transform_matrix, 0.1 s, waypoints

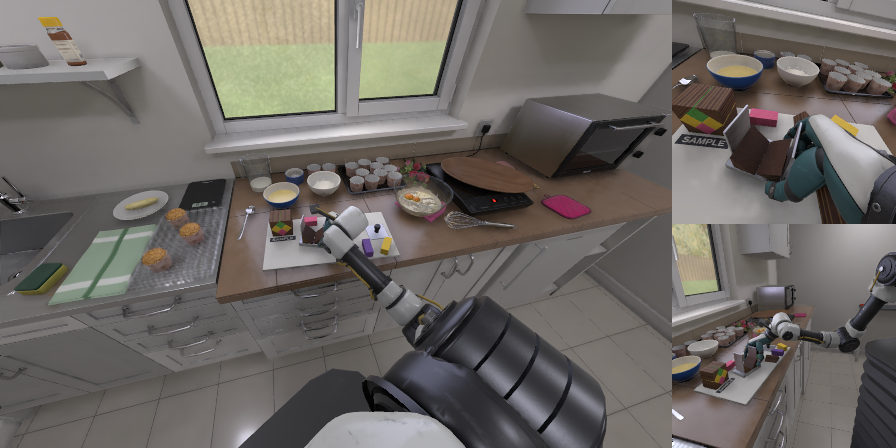R 506 -375 953, 33 31 -89, 68 -73 0, 45, tips 15 5 124, 15 88 125, 6 43 73, -10 41 63, -21 39 58. Base. Head -40 43. Camera 57 -58 1527, 55 -47 -69, -64 -77 0
matrix: 0.655 0.680 0.329 0.506 0.607 -0.733 0.307 -0.375 0.450 -0.001 -0.893 0.953; gripper: 0.045; thumb: 0.015 0.005 0.124; index: 0.015 0.088 0.125; middle: 0.006 0.043 0.073; ring: -0.010 0.041 0.063; little: -0.021 0.039 0.058
base: 0.000 0.000 0.000
head: -0.698 0.754

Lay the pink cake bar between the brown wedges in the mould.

matrix: 0.655 0.680 0.329 0.506 0.608 -0.733 0.306 -0.375 0.449 -0.001 -0.893 0.993; index: 0.015 0.089 0.125; middle: 0.006 0.043 0.074; ring: -0.010 0.041 0.065; little: -0.021 0.039 0.059
base: 0.000 0.000 0.001
head: -0.695 0.753
